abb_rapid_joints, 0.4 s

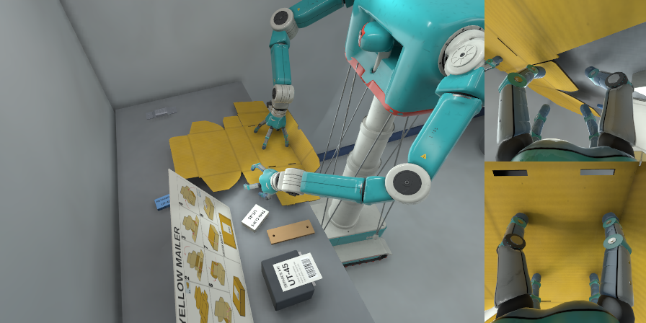R joints 64 23 -96 84 54 -59 -54, 425 -70 16, 20 4 -98, -77 62 -14, 126, tips 0 -73 123, 74 0 123, 0 73 123, -73 0 123. L joints 35 40 -54 75 85 -30 -56, 535 172 52, 41 -62 -67, -14 69 -71, 79, tips 0 46 123, 46 0 123, 0 -46 123, -46 0 123. Torso joints 672. Base. Camera 649 799 891, -7 -66 -75, -98 17 -6
T_ROB_R: MoveAbsJ [63.8,22.8,-95.8,84.3,53.8,-59.4,-54.1], vmax, fine, tool0;
T_ROB_R: g_MoveTo 126.1;
T_ROB_R: Set_thumb [0.0,-73.2,122.8];
T_ROB_R: Set_index [73.6,0.0,123.2];
T_ROB_R: Set_middle [0.0,72.9,123.4];
T_ROB_R: Set_ring [-72.9,0.0,123.0];
T_ROB_L: MoveAbsJ [34.9,39.6,-54.4,75.0,85.2,-30.2,-56.5], vmax, fine, tool0;
T_ROB_L: g_MoveTo 79.1;
T_ROB_L: Set_thumb [0.0,46.3,123.3];
T_ROB_L: Set_index [46.4,0.0,123.1];
T_ROB_L: Set_middle [0.0,-46.2,123.0];
T_ROB_L: Set_ring [-45.6,0.0,122.9];
Set_torso [671.9];
Set_base [0.0,0.0,0.0];

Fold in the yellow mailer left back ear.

T_ROB_R: MoveAbsJ [63.1,22.9,-96.0,83.7,53.3,-58.2,-54.2], vmax, fine, tool0;
T_ROB_R: g_MoveTo 117.6;
T_ROB_R: Set_thumb [0.0,-70.4,123.8];
T_ROB_R: Set_index [68.2,0.0,125.6];
T_ROB_R: Set_middle [0.0,71.9,123.6];
T_ROB_R: Set_ring [-73.0,0.0,123.0];
T_ROB_L: MoveAbsJ [36.7,36.7,-55.9,74.3,80.5,-29.6,-51.0], vmax, fine, tool0;
T_ROB_L: g_MoveTo 79.6;
T_ROB_L: Set_thumb [0.0,46.1,123.3];
T_ROB_L: Set_index [46.8,0.0,123.1];
T_ROB_L: Set_middle [0.0,-46.6,123.0];
T_ROB_L: Set_ring [-46.0,0.0,123.0];
Set_base [0.1,0.0,0.0];
